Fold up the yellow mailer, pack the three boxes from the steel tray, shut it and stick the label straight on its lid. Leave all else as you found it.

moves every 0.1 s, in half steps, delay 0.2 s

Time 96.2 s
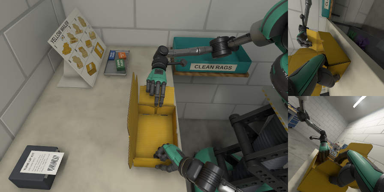C544 R518637377489577438491437423043t512511625i523569625m506570625r490540566l479539559e598622456 L516661327434575504498504400003t513463623i522445622m503446623r490457556l478459550e614622255

R498566447507500497500t505529497
R499560455507498497500t508536497 Lt508458477i499510495m502514491
R501540465t511541496 Li499508496m502512492
Rt513545494l501499501
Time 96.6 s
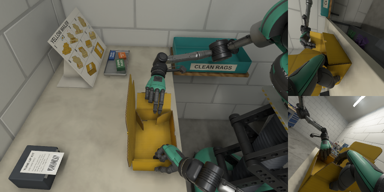C544 R517644372489582444490443419051t507503624i523569625m506570625r490540566l478540559e597623453 L515661325434575502499503400003t512468624i522449621m503449622r490456556l478459550e614621255

Rt514547493
Rt515546492
Rt515546491l501498502 Lm503511493
R505528464t515545491l500498502
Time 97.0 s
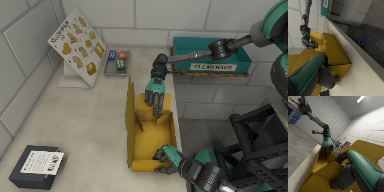C544 R517645373489583446490445417047t508507624i523569625m506570625r490540566l479540558e596622453 L515661325434576502500503400003t512468624i522449621m502449622r490457556l478459550e614621255

Rt515544491
Rt516544491l500498503 Lm499512493
hold
Rt516543491 Lm498511493
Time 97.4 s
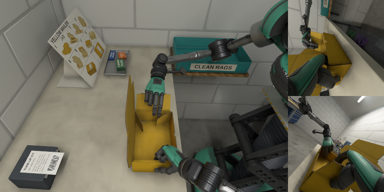C544 R517645374488583446490445417046t509509624i523569625m506570625r490540566l479540559e596622454 L515661325434575502500503400003t512468624i522450621m507449622r490457556l478459550e614621255

R509512474483498495500t517543491l500497503
R518480500473496497500
R521456533465498499500l500497503e536510517
R516452564467498498500t515539490e536502528
R509470590477500496500
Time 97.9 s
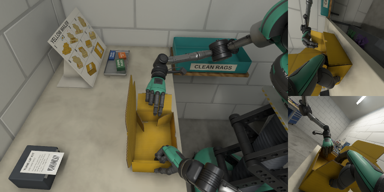C544 R519641375488579440492439421035t514519624i523569625m506570625r490540566l479539560e600623456 L515661324434575503500503400003t512468624i522450621m506450622r490457555l478459550e615621255

R506484605485500497500t504515494
R505492609t502510496r499500500
R505502609t500506498 L503522504497500496500
R506508595501502496500t497502500
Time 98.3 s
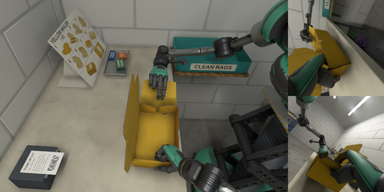C544 R521635392488571431493430429015t524540620i523569625m506570625r490540566l479538562e606622462 L516661327435576506498506400004t513465624i522447622m507446622r490457556l478459550e614622255

R509522566507500497500t496498501l500500499e515482526
R509540535509500496500t494492503l500501499
R505558513507500497500t494485504 L502522498
R500564498t495485503l501501499
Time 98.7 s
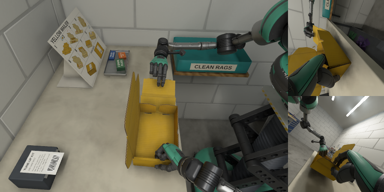C544 R523639409489573433492432427014t521540621i523569625m506570625r490540566l479537562e609619467 L516661327435576505498505400003t512465623i522447622m507446622r490457556l478459550e614622256

R495560487t497489502
R497546484t498494501
R498526488l500501499
hold
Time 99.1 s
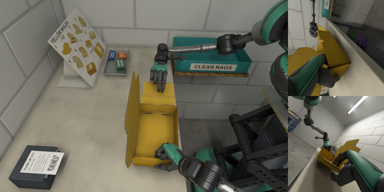C544 R523649408490574433491433427029t516526624i523569625m506570625r490540566l479538561e608622463 L516661327435576505498505400003t512465623i522446622m507446622r490457556l478459550e614622256

Ri501500500
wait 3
Ri500499500
hold
hold
R495502497 L502520498495500497500
Ri499500500 L502518500489500498500
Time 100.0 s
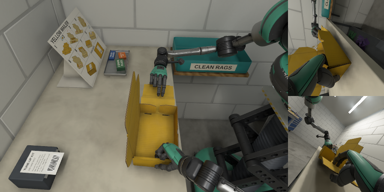C544 R523651407490574434491433426030t515524624i524569625m506570625r490540566l479539560e608622463 L516661327435576505498504400003t512464623i522446622m507446622r490456556l478459550e614622256

L502518502487500498500
L505516503488500500500
L505514503488500500500
R500500500 L505512503488500500500
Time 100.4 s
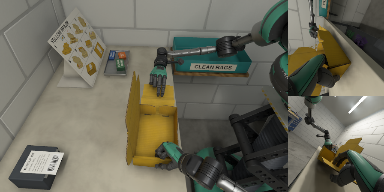C544 R523651407490574434491433426030t515524625i523569625m506570625r490540566l479539560e608622463 L516661328434575499499497400003t512464623i522446622m507446623r490457556l478459550e613623256

L504512501491500498500
hold
hold
hold
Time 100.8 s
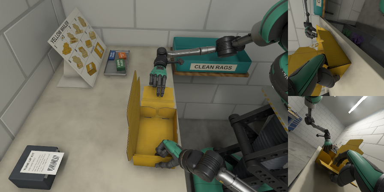C544 R523651407490574434491433426030t515524625i523569625m506570625r490540566l479539560e608622463 L516661328434575494499491400003t512464623i522446622m507446623r490457556l478459550e612623257

L500500498500500500500
hold
hold
Li498512495m498516491r500500499
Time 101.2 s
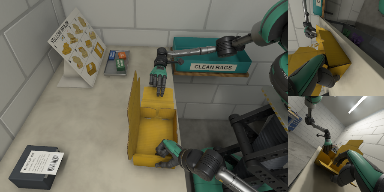C544 R523651407490574434491433426030t515524625i523569625m506570625r490540566l479539560e608623463 L516661328434575494499491400003t513464623i522446622m507445623r490457556l478459550e612623257

Lt506465483i498510496m498514493
Lt502484494i500504498m499506497r499500500
Lt500501500i501500500m501500500r500500501
Li501499500m501499500
Lt501501500i500498500m501498500
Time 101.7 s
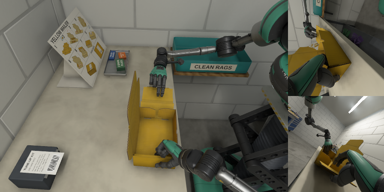C544 R523651407490574434491433426030t515524625i523569625m506570625r490540566l479539560e608622463 L516661328434575494499491400004t512464624i522445622m506445623r490457556l478459550e612623257

Lt501501499i500498500m501497500
Lt501504499i500495500m501495500
Lt501510500i501488502m500490501r500501502l500501503
Lt502508501i501488503r500503506l501503504
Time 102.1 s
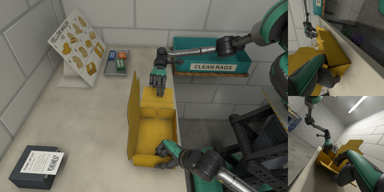C544 R523651407490574434491433426030t515524625i523569625m506570625r490540566l479539560e608622463 L516661328434575494499491400010t513467624i523443622m507442623r490457556l478459550e612623257

Lm499493501r500504508l501502506
Lt501501501i500497501m499497501r500502510l500501503
Li500501500r500500509l500500502
Lt500499500r500499509l500500502
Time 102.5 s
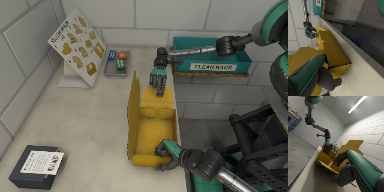C544 R523651407490574434491433426030t515524625i523569625m506570625r490540566l479539560e608622463 L516660328434574494499491400029t515476624i524430625m507432624r490461562l479461556e612623257

Lr500499508
Lr499499508
Ll501500502
L498496500t500503500i500497500m500497500
